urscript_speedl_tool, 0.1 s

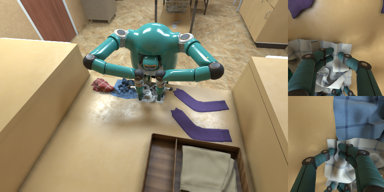R -66 862 708, 0 100 5, 0 -5 100, 8, tips 0 -12 144, 12 13 146, -12 13 146. L 78 862 701, 2 100 7, -28 7 -96, 9, tips 0 13 143, 12 -13 145, -12 -14 145. Base. Camera 878, -4 77 64, 100 5 0

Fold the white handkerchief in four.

speedl(in_tool([0.000, 0.000, 0.000, 0.00, 0.00, 0.00]), a=5) # right
rq_move(245) # right
set_thumb([0.000, 0.040, -0.020]) # right
set_index([0.000, -0.023, -0.019]) # right
set_middle([0.000, -0.023, -0.019]) # right
speedl(in_tool([0.000, 0.000, 0.000, 0.05, -0.03, -0.01]), a=5) # left
rq_move(254) # left
set_thumb([0.000, 0.000, 0.000]) # left
set_index([0.000, 0.014, -0.010]) # left
set_middle([0.000, 0.013, -0.010]) # left
set_base([0.000, 0.000, 0.00])
